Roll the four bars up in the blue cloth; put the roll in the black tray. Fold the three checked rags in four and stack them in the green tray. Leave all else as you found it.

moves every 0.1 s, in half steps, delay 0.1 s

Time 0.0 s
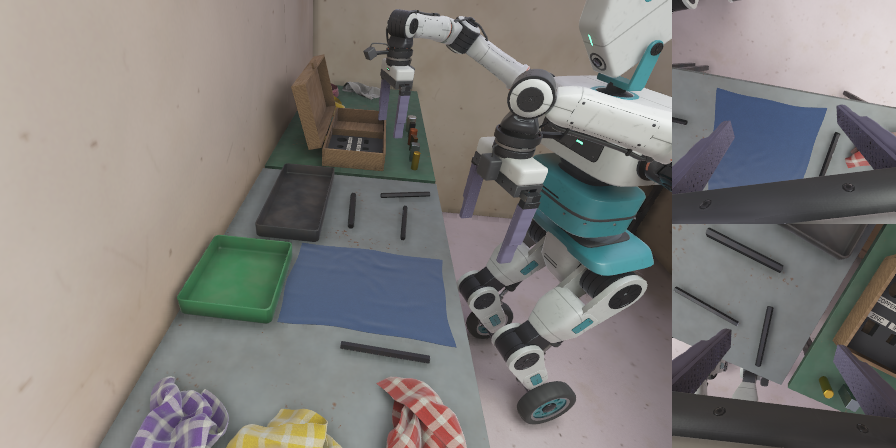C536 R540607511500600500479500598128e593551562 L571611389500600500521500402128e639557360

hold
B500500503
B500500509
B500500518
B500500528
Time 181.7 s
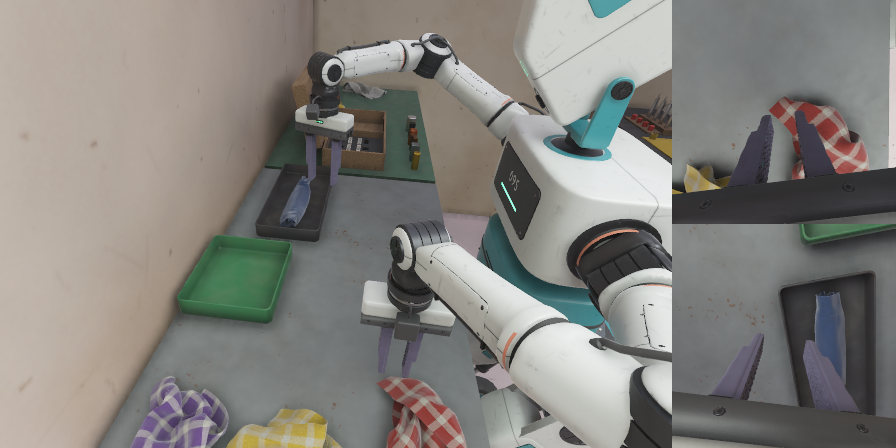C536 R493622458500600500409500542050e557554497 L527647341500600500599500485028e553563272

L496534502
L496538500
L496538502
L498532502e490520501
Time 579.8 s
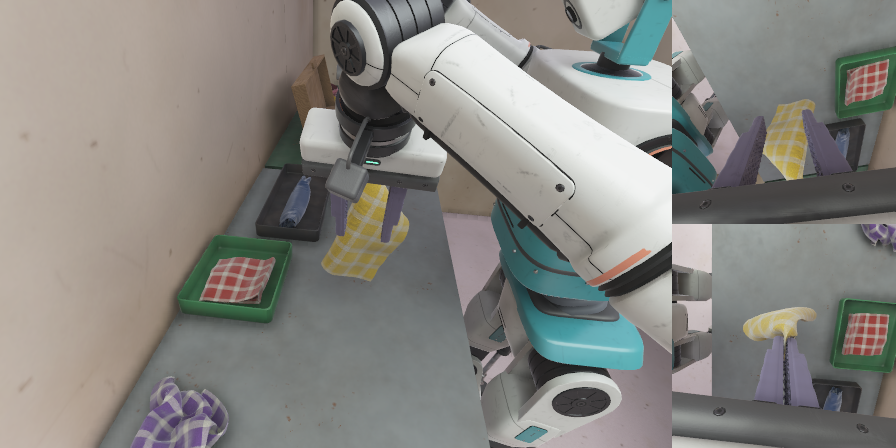C536 R515573386499600491401500516003e543519461 L508578344505591541401498516046e555541268

R500482504 L498564480527500497500
R500482504 L500562486525500497500
R501482506 L499562492525498497500
R499482506 L498564502527498497500
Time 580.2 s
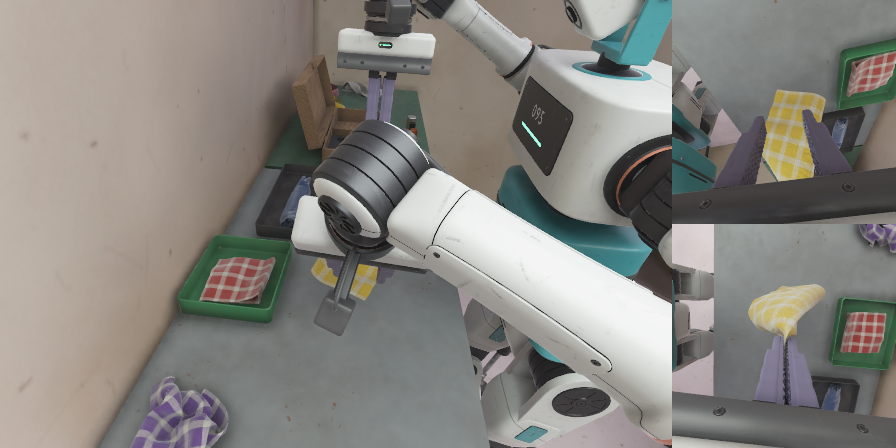C536 R515569387499600491401500516003e544517461 L508592340507581558401497516046e564551261

R499484506 L501568512528500497503
R501486506 L502576520530500497500
R501488506 L503580527532500498500
R500490504 L505576531530500497500
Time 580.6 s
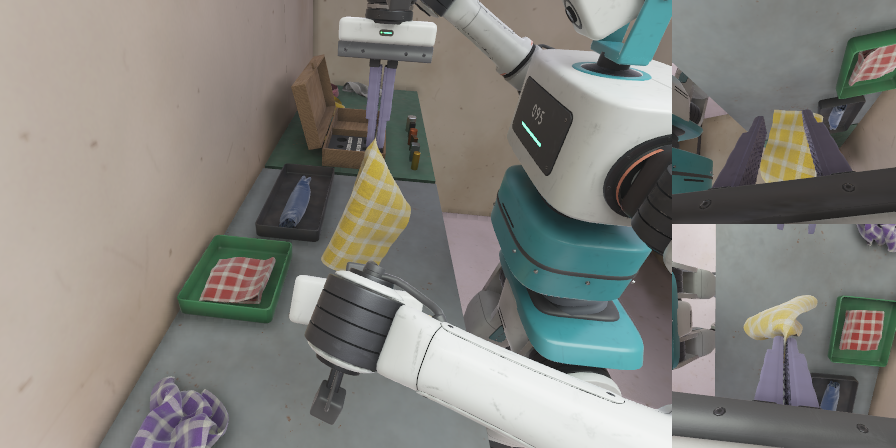C536 R515566388499600491401500516003e545516461 L508608343509566574401496515049e569557259

R500494504 L503568530527500497500
L501552524520498498500
L502536516512498499500e489510505
L501516508506500501500e492500503
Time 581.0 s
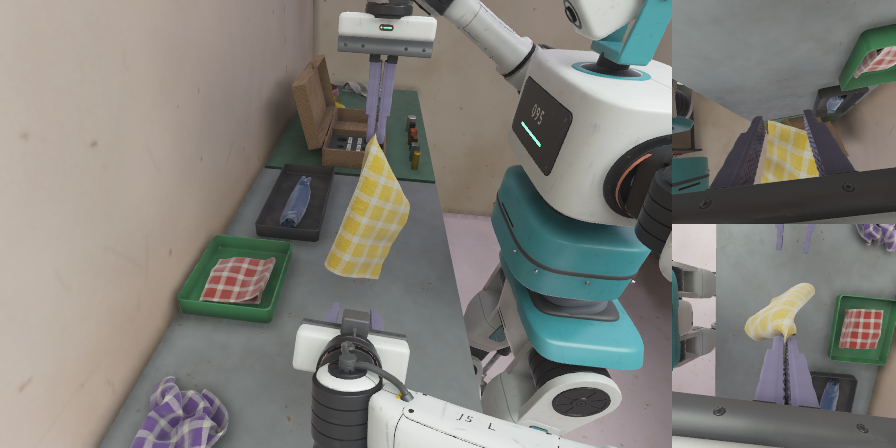C536 R515565389499600491401500516003e545516462 L509621349509551585401496513049e567562260

L500504502
hold
hold
hold
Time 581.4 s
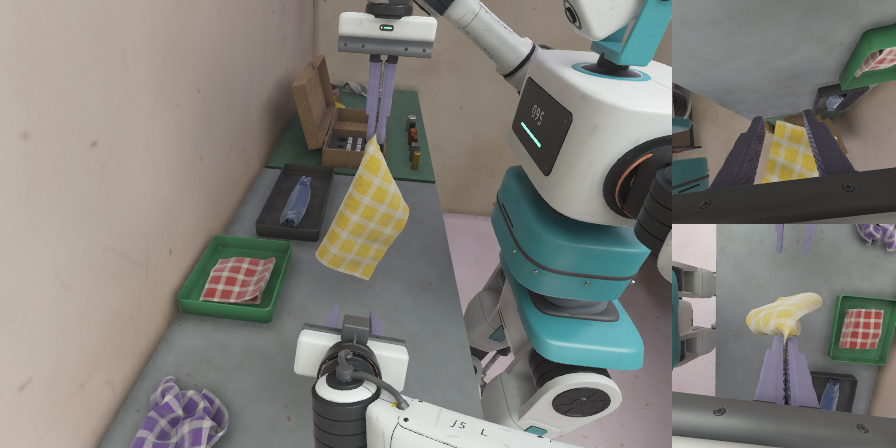C536 R515565389499600491401500516003e545516461 L509622350509550586401495514049e566562261

hold
hold
hold
hold
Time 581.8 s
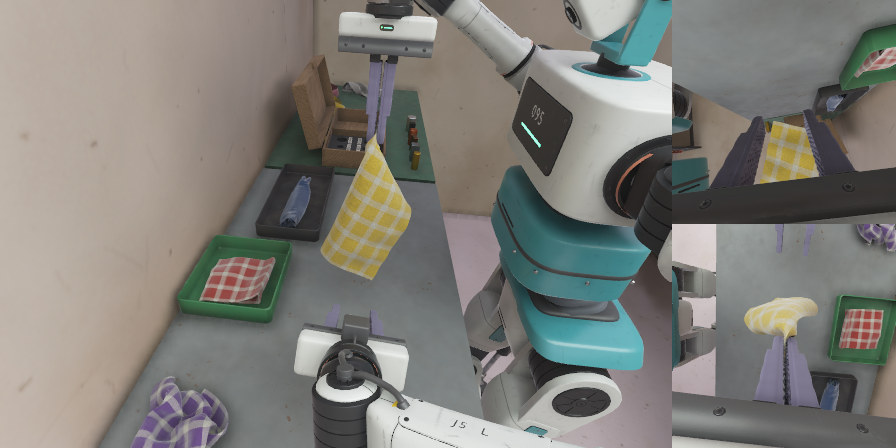C536 R515565389499600491401500516003e545516461 L509622350509550586401495514049e566562261

hold
hold
hold
hold
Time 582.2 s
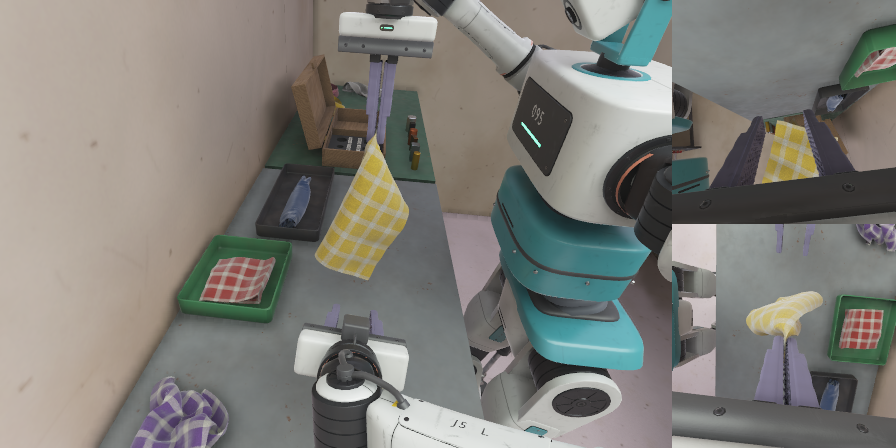C536 R515565389499600491401500516003e545516461 L509622350509550586401495514049e566562261

hold
hold
hold
hold
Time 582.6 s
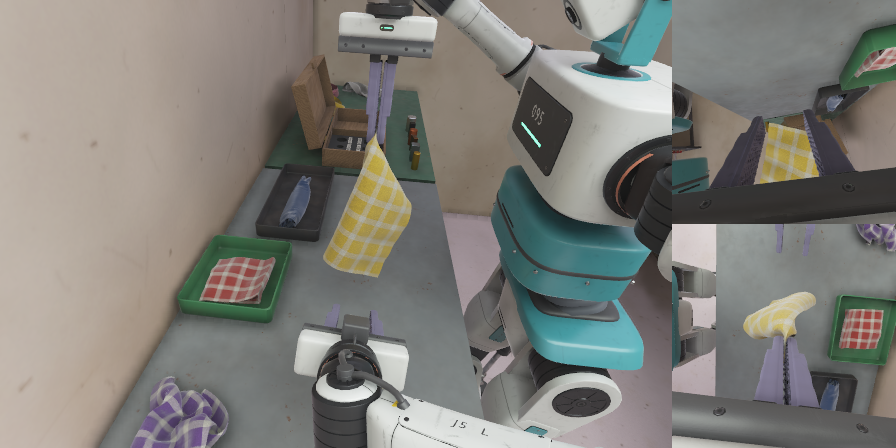C536 R515565389499600491401500516003e545516461 L509622350509550586401495514049e566562261

hold
hold
hold
hold
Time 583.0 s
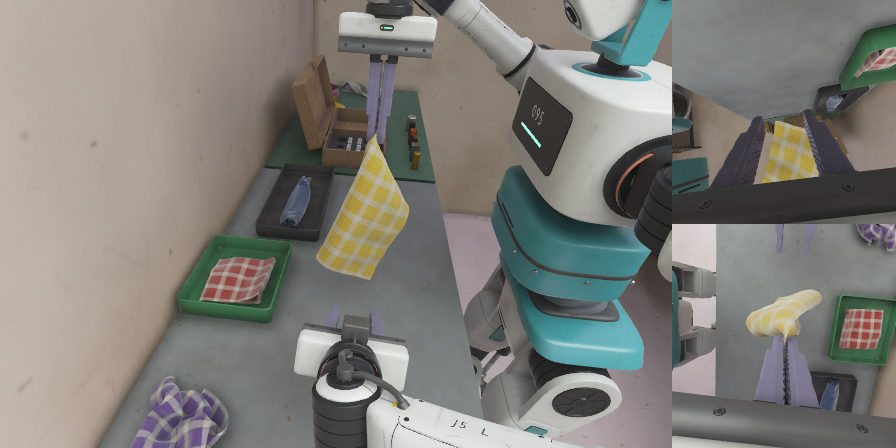C536 R515565389499600491401500516003e545516461 L509622350509550586401495514049e566562261

hold
hold
hold
hold
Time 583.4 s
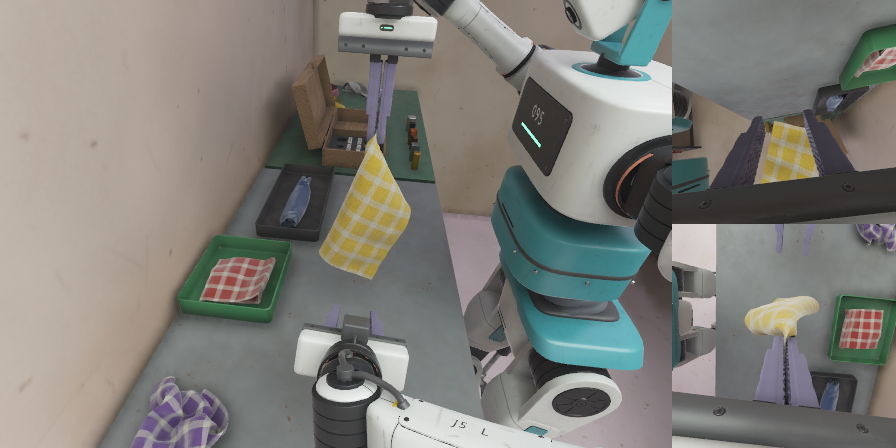C536 R515565389499600491401500516003e545516461 L509622350509550586401495514049e566562261

hold
hold
hold
hold
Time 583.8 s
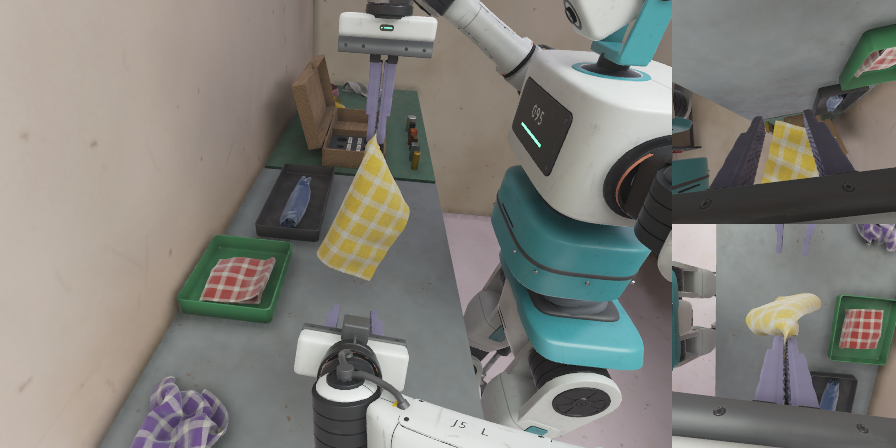C536 R515565389499600491401500516003e545516461 L509622350509550586401495514049e566562261

hold
hold
hold
hold
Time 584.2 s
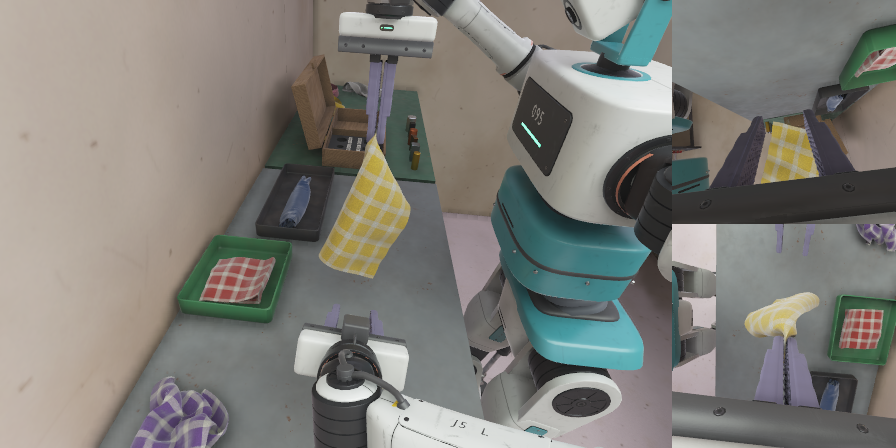C536 R515565389499600491401500516003e545516461 L509622350509550586401495514049e566562261

hold
hold
hold
hold
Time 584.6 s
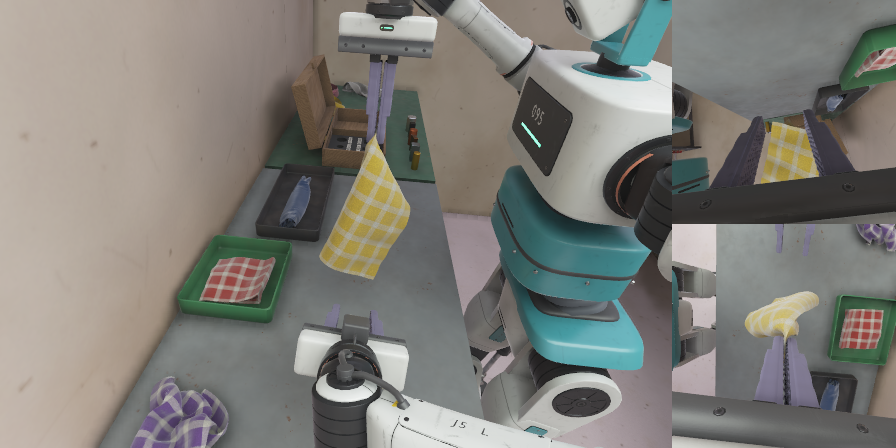C536 R515565389499600491401500516003e545516461 L509622350509550586401495514049e566562261

hold
hold
hold
hold
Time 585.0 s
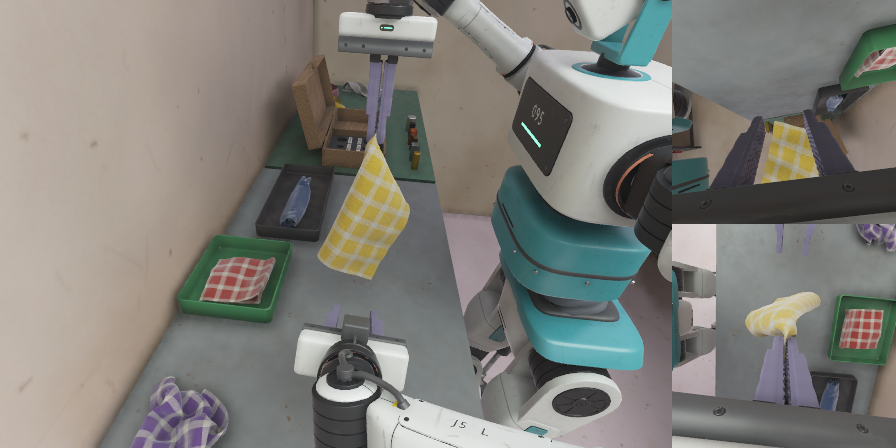C536 R515565389499600491401500516003e545516461 L509622350509550586401495514049e566562261

hold
hold
hold
hold
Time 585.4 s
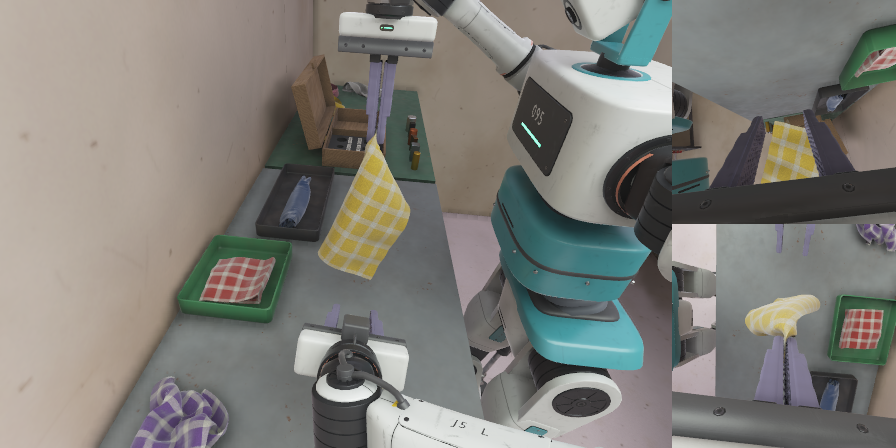C536 R515565389499600491401500516003e545516461 L509622350509550586401495514049e566562261

hold
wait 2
R500498500500498500500 L500498502500500500503
R500498500500496500500 L502498502500500498500
R498500500500492500500 L502496502500498496500
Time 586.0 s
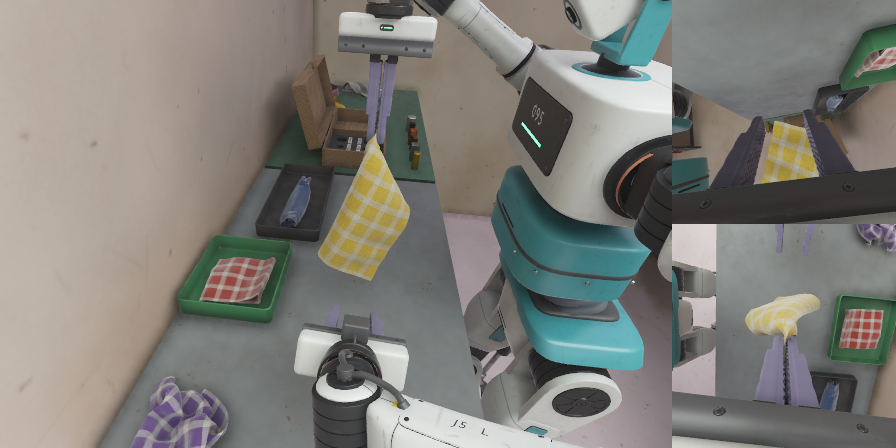C536 R515565389499600491401500516003e545516461 L509622350509550586401495513049e566562261

R496502500502490500500 L502496500502498496504
R496500502502486500500 L504494500502498496500
R498500502500482500500 L506494503503498494500
R496500502500480500500 L506490505503496494500
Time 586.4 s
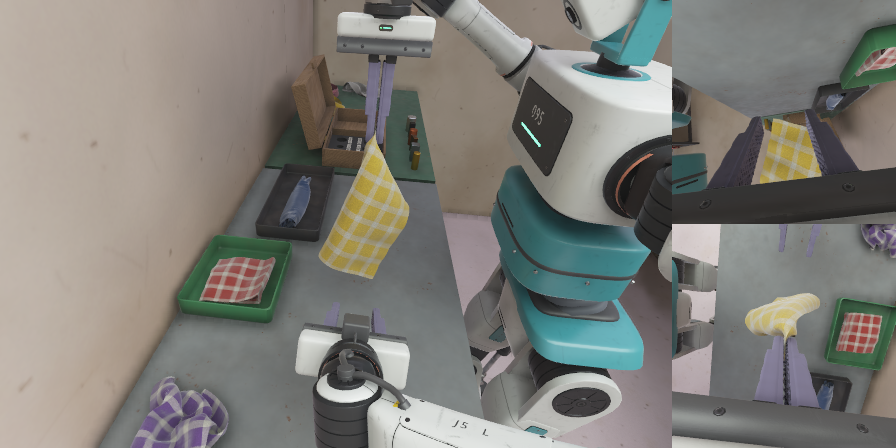C536 R514565389500600492400500508003e545516461 L510621350510549587401498512053e566562260

R494500501502478500500 L506490503503496494500
R496500502502474502500e499500494 L506490503503496492500
R496500502502472502500 L506490503503496492503
R494500503502470500500 L506488503505496492500
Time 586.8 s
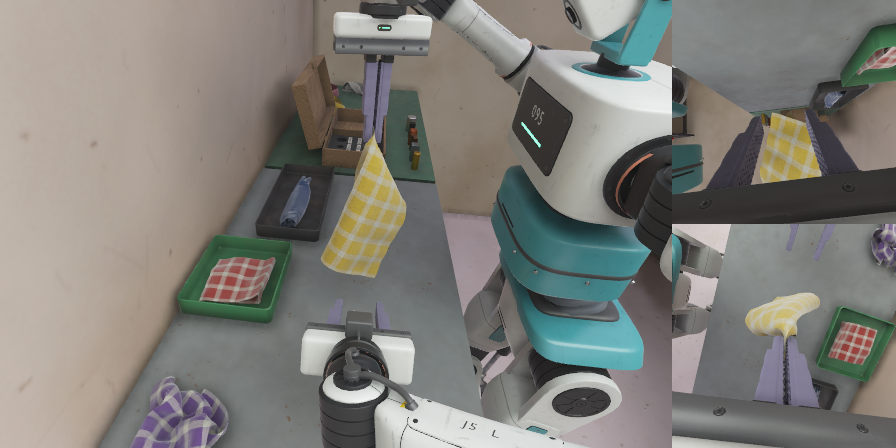C536 R513565389501600493400500491003e544517460 L511619351510547588400503509053e567562260

R494500503502468500500 L506488503505496491500
R492500501500466500500 L508490503503496490500
R494500501500464500500 L508490505503496492500
R494500503502464500500e497502492 L506488505505496492500
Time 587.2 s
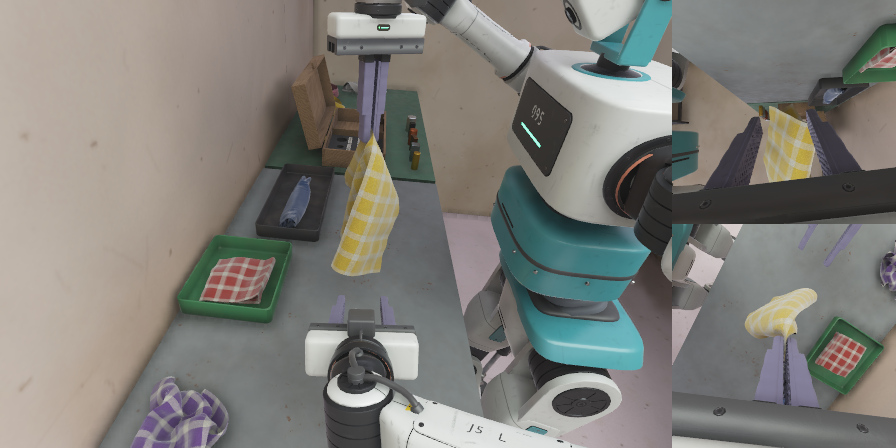C536 R512565390502600494406500467003e543519458 L512617351510543590401509506056e569561259

R492500503502464500500 L506488503505498491500
R492500503500464500500 L506490503503498492503
R492500503500462500500 L506492505503496492500
R492500503500462500500 L506490505503498494500
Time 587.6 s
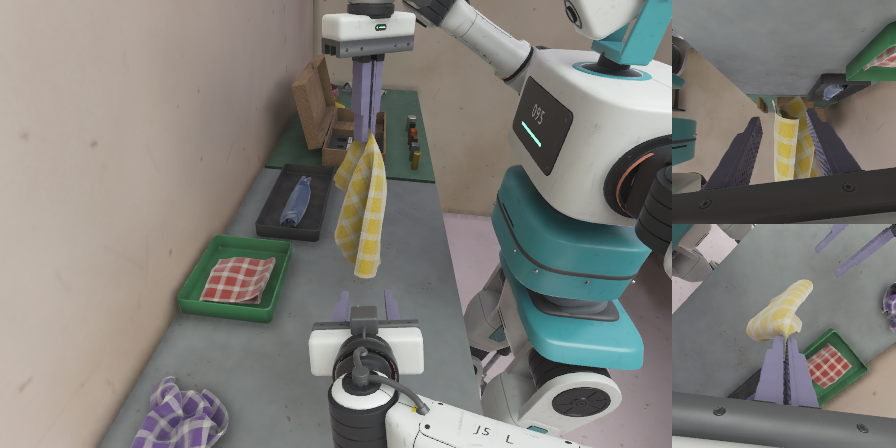C536 R510565391504600495418500443003e542521457 L514615352510540591401515504056e570561259

R492500501500462500500e499502490 L506492503503498494500
R492500501500462500500e505488491 L504494500503498494500
R492498503500462500500e505488491 L502496500
R494500503500464500500e499496490 L502496500500498498500
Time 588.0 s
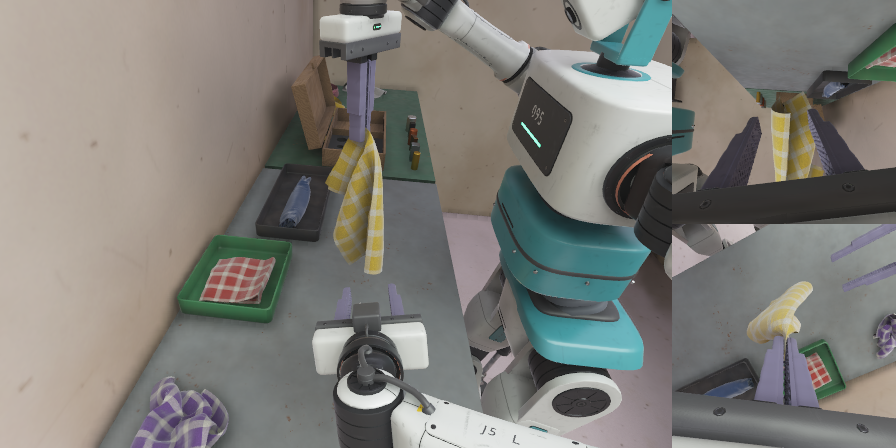C536 R508565391505600497438501422003e542521455 L515613353510538592402519503059e571561259

R494500503500466500500 L502498502500498498500
R494500503500466500500 L500498500
R494500503500468498500e501498490 L500500500
R492500503500470498500e505490489
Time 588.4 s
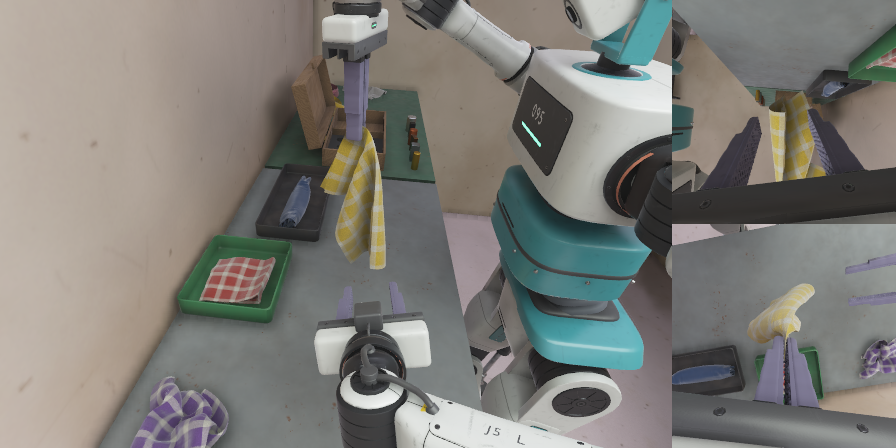C536 R507565392506600498461501408003e541521453 L515612353510538592402521502059e571561258

R494500501500470500500e503492490
R496500502500472500500
R494500501500476498500
R494500501498480498500
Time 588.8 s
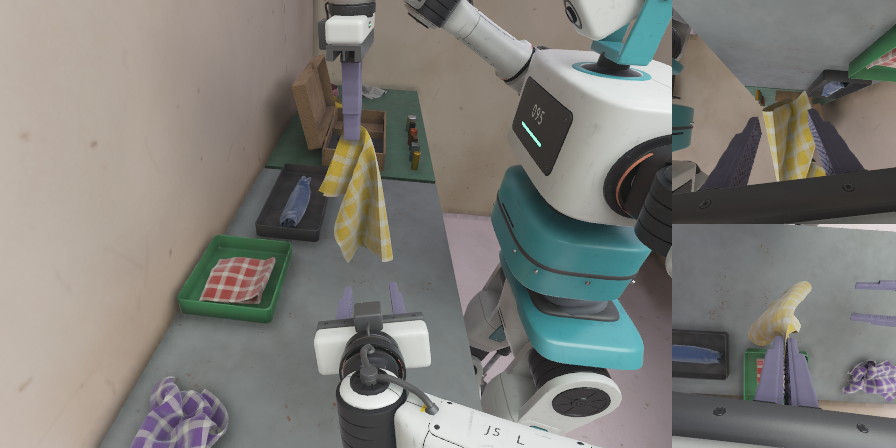C536 R506565392507600500482501402003e542520451 L515612353510538592402521502059e571561258

R496500502498482500500
R498500502500484500500
R498500502500488500500
R498500500500492500500
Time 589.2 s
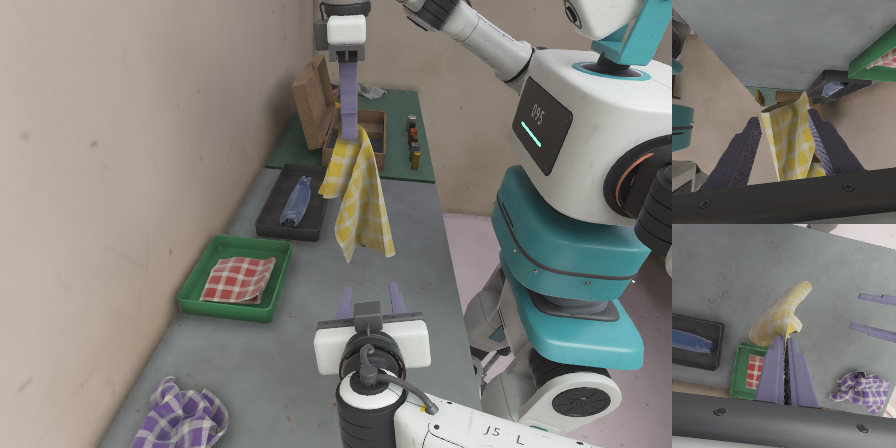C536 R505565393508600500497501400003e541521450 L515612353510538592402521502059e571561258

R498500500500494500500
R500500500
hold
hold
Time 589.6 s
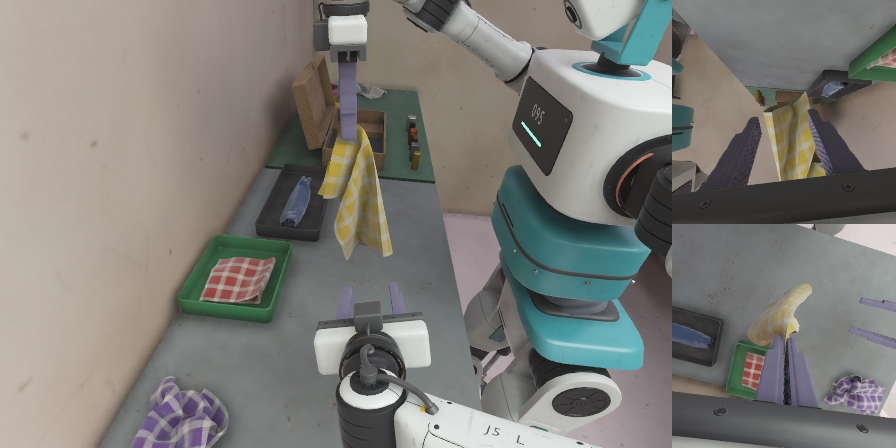C536 R504565393508600501501501400003e541521449 L515612353510538592402521502059e571561258

hold
hold
hold
hold
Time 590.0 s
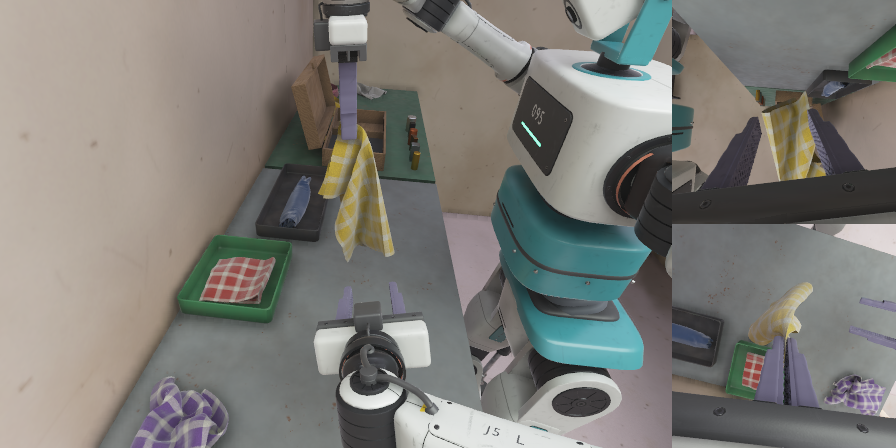C536 R504565393508600501501501400003e541521449 L515612353510538592402521502059e571561258

hold
L507498513504502500503
L513496528506502503500
L521492545510502503500
L526490555512502503500
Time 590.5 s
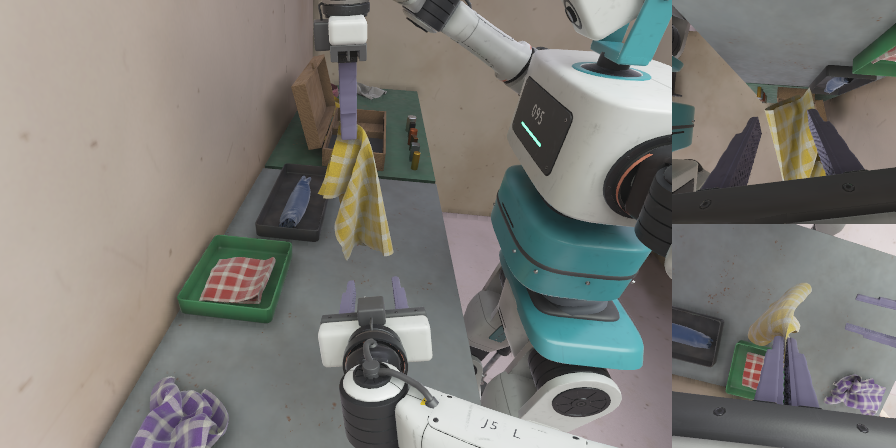C536 R504565393508600501501501400003e541521449 L517612357510535593402519504059e570561259

L525492561512502503500
L521494563510500503500
L515500560506500503500
L510506557504500500500
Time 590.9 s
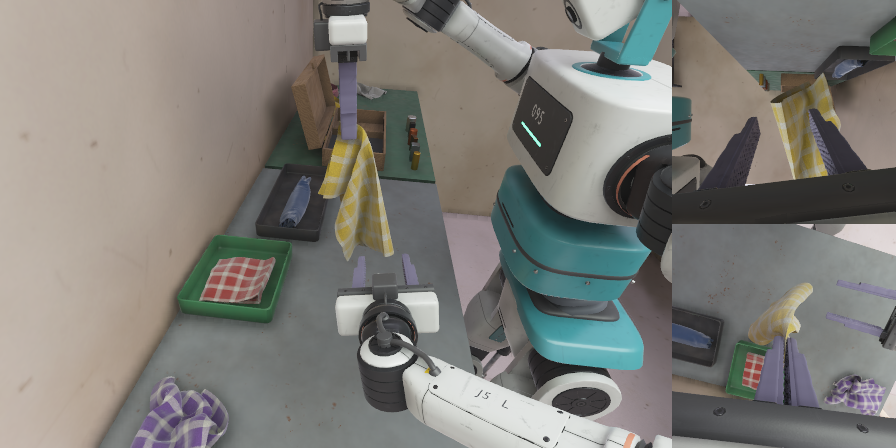C536 R504565393508600501501501400003e541521449 L522610370510528596402517506062e568563260

L508514557
L506516553
L506514541502500500500
L505510529
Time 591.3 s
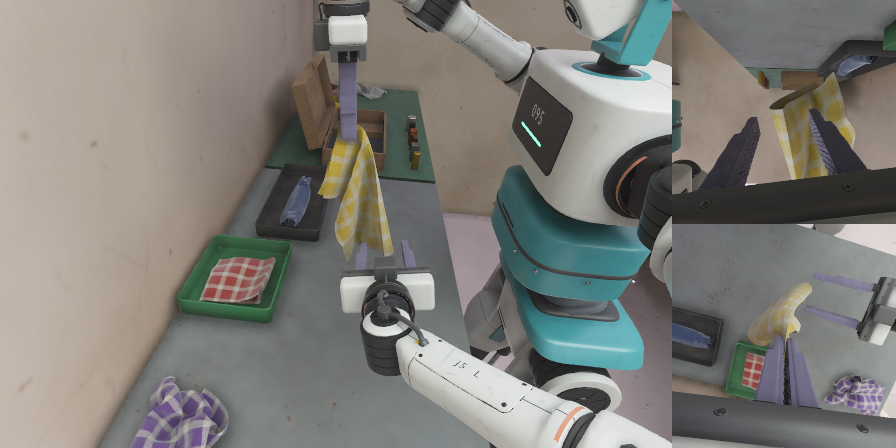C536 R504565393508600501501501400003e541521449 L523613382511526596402517506062e561566263

L502506514
hold
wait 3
L500500502500500500487
L500500502500500500473
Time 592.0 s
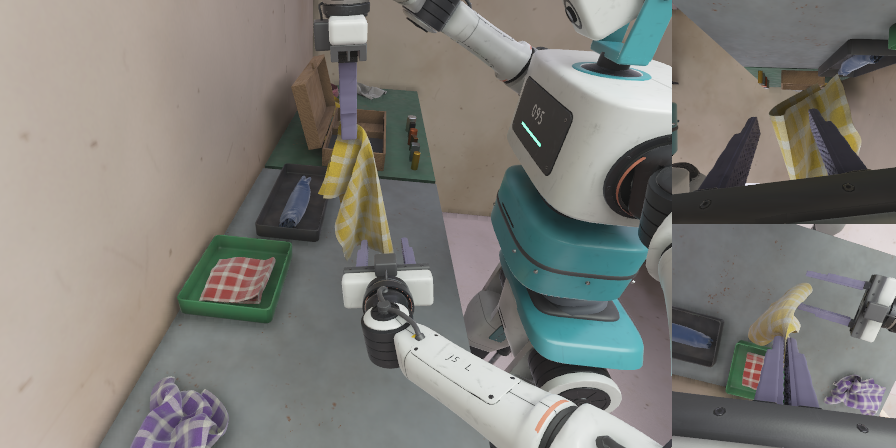C536 R504565393508600501501501400003e541521449 L524614385511526596402517506062e559568265

L500502504
L500502504500500500474
hold
hold
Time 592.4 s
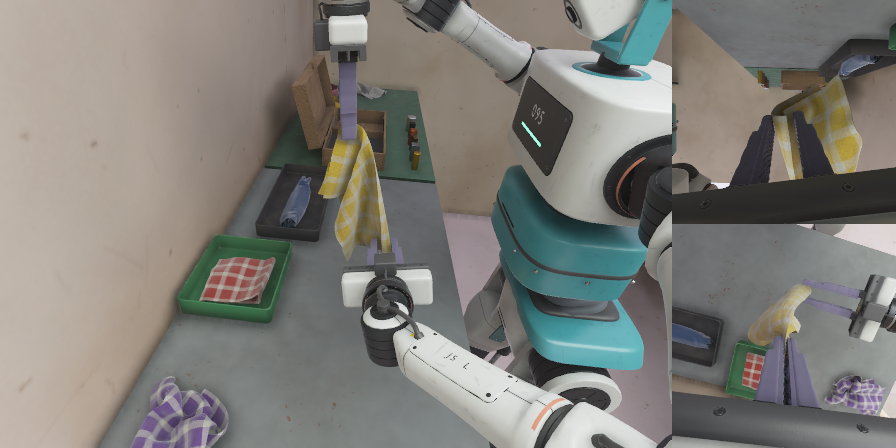C536 R504565393508600501501501400003e541521449 L524614386511526596402517506024e558568265

L502500500500500500490
L502500500500500500490
L502500500500500500497
hold
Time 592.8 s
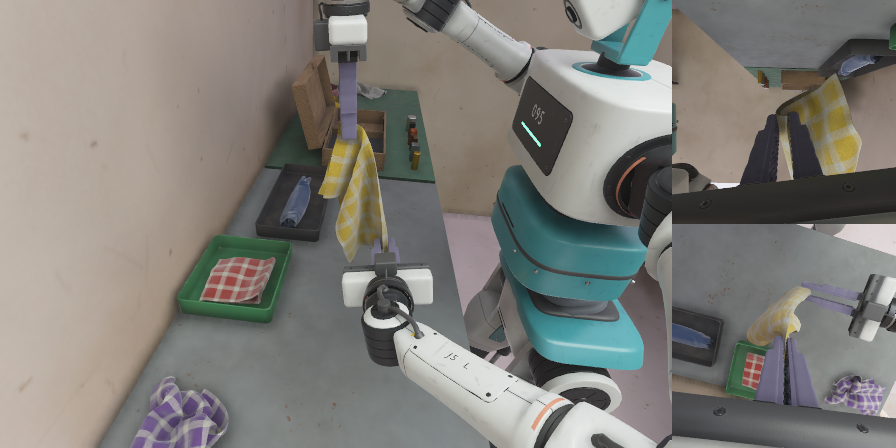C536 R504565393508600501501501400003e541521449 L524614386511526596402517506014e558568265

hold
hold
L500500498500500500495
L500500498500500500495
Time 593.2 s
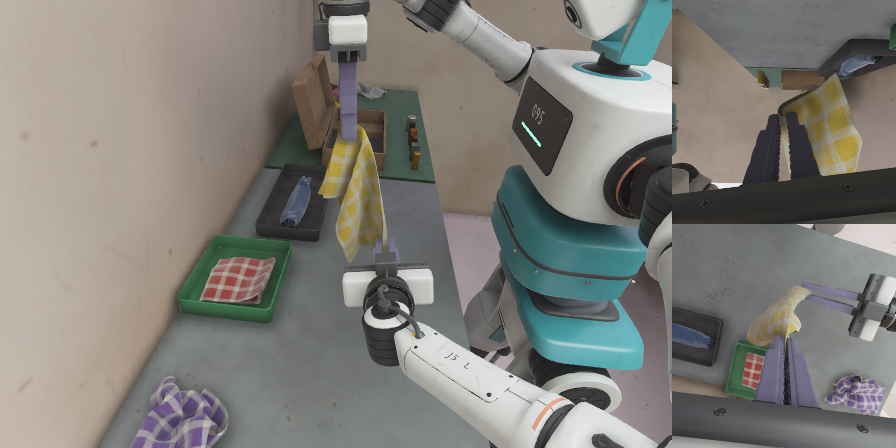C536 R504565393508600501501501400003e541521449 L524614386511526596402517506011e558568265

hold
hold
hold
hold
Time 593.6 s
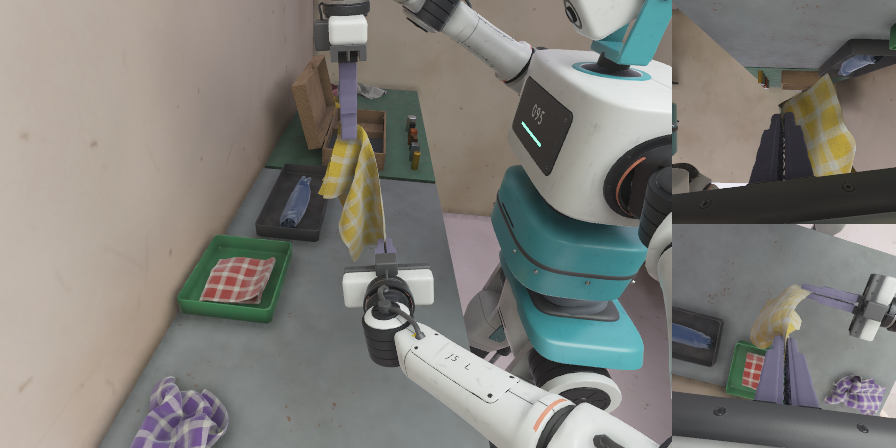C536 R504565393508600501501501400003e541521449 L524614385511526596402517506003e558568265

hold
hold
hold
hold
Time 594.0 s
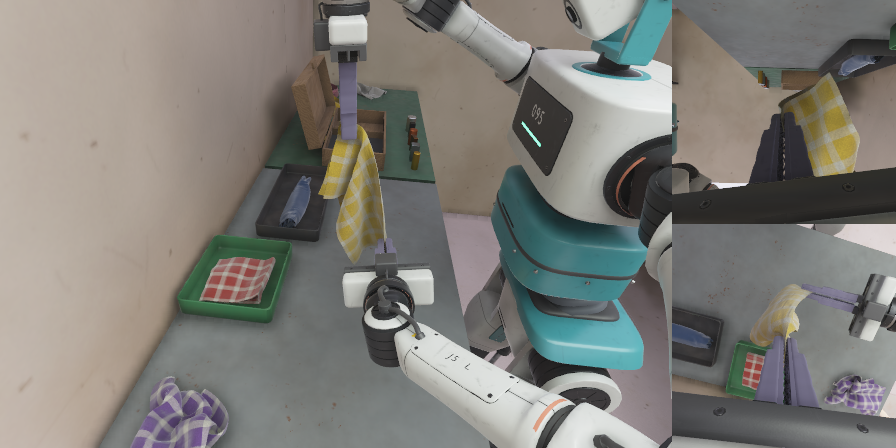C536 R504565393508600501501501400003e541521449 L524614385511526596402517506003e558568265

hold
hold
hold
hold
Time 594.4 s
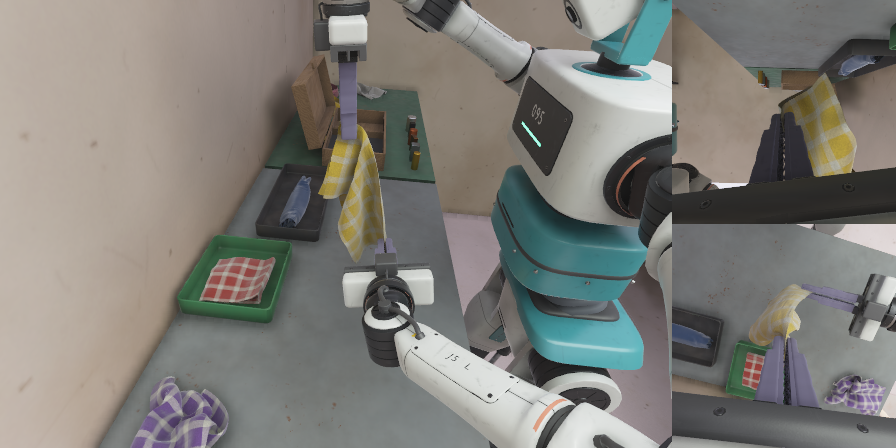C536 R504565393508600501501501400003e541521449 L524614385511526596402517506003e558568265

hold
hold
hold
hold
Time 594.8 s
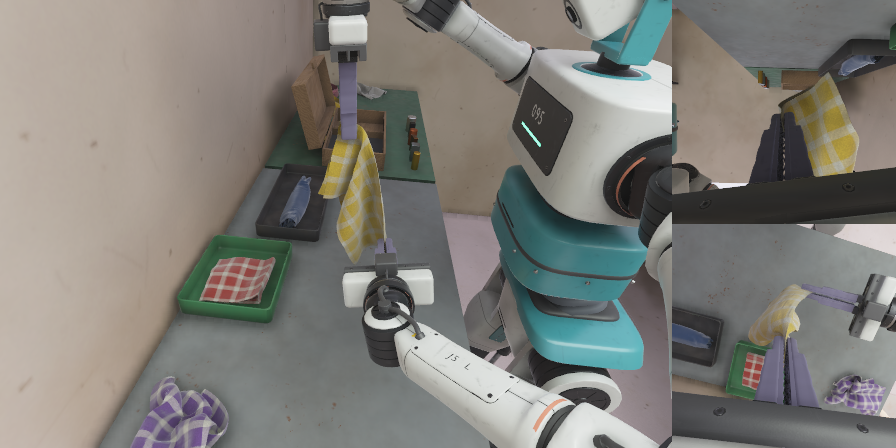C536 R504565393508600501501501400003e541521449 L524614385511526596402517506003e558568265

hold
hold
hold
hold
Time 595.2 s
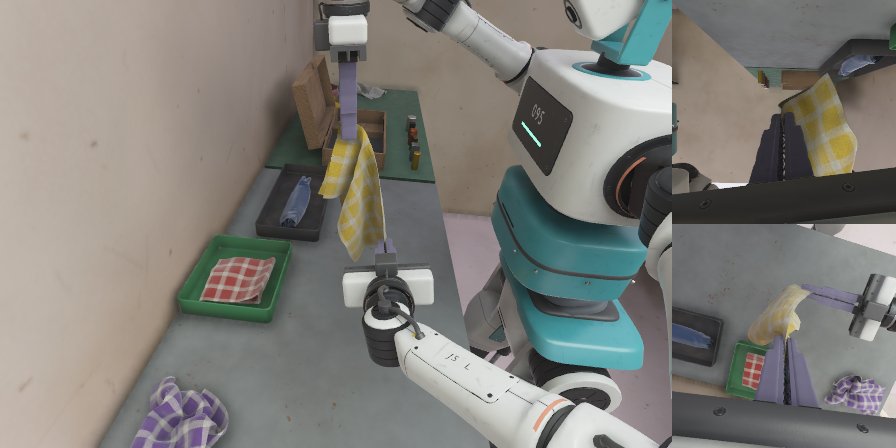C536 R504565393508600501501501400003e541521449 L524614385511526596402517506003e558568265

hold
hold
hold
hold
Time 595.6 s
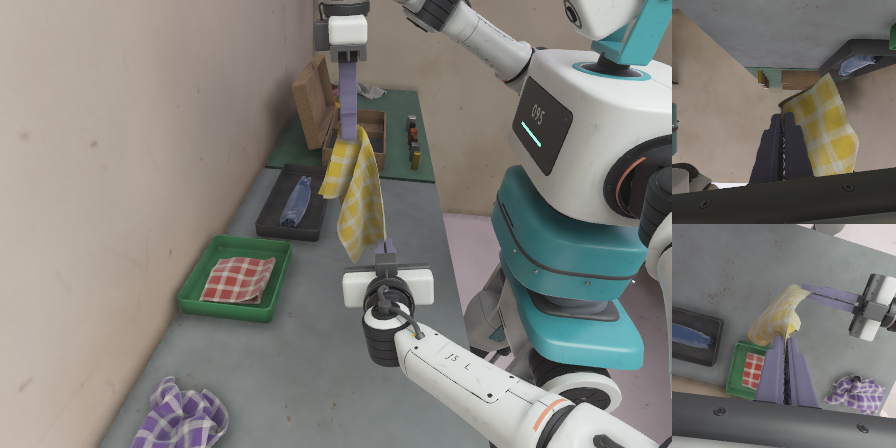C536 R504565393508600501501501400003e541521449 L524614385511526596402517506003e558568265

hold
hold
hold
hold
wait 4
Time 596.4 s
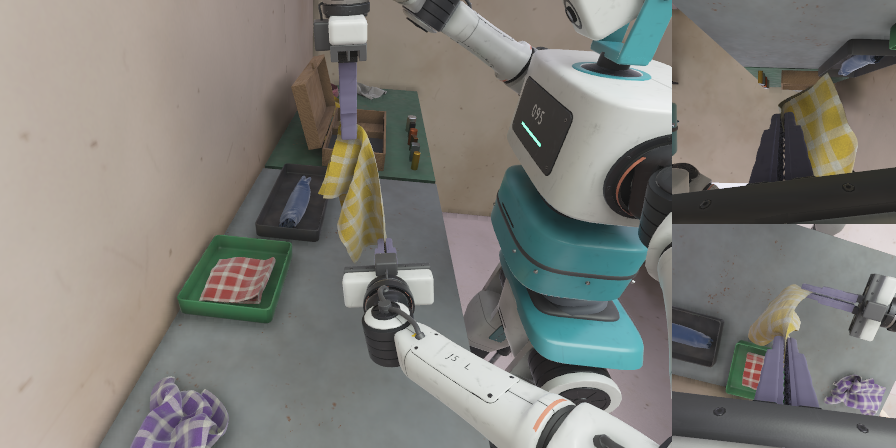C536 R504565393508600501501501400003e541521449 L524614385511526596402517506003e558568265

hold
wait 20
Re496508498
Re490518497 Le496492502
L500500500498500500500
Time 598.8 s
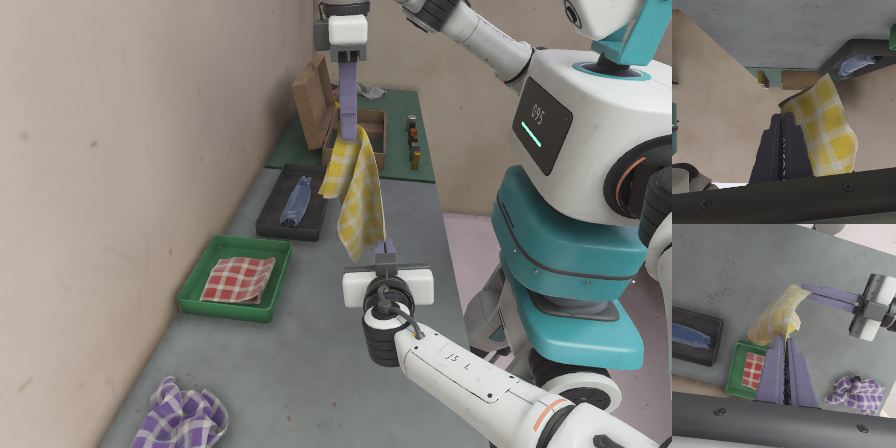C536 R504565393508600501501501400003e541522449 L524614385511526596402517506003e558568265

R502502502500504500500 L498498496496500502500
R504502502500508500500 L499500490494500503500
R504504504500512500500 L498500482491502507500
R505508507502516502500 L495500475487502509500
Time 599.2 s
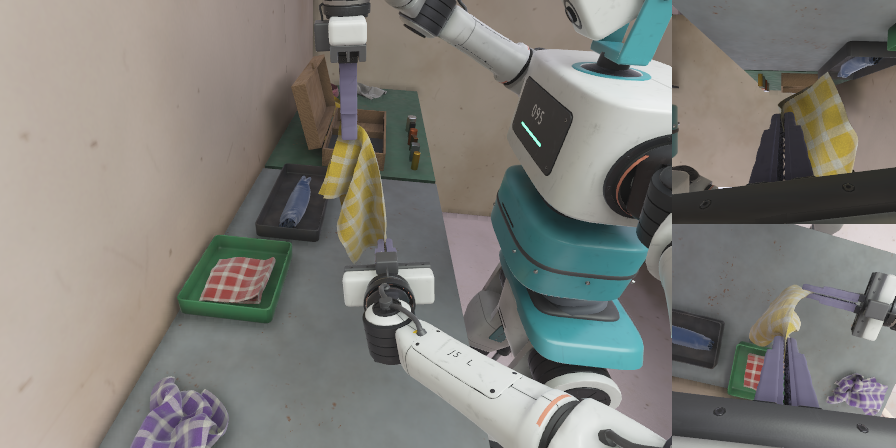C536 R505565393508600501498501400003e540524450 L524614384510528595401516506003e558566265

R507512509502522504500 L493498471483504510500
R507512511502526504500 L492498467481504512500
R507512511502528504500 L492500463479506512500
R509514511502532502500e505496527 L492500461477506511500
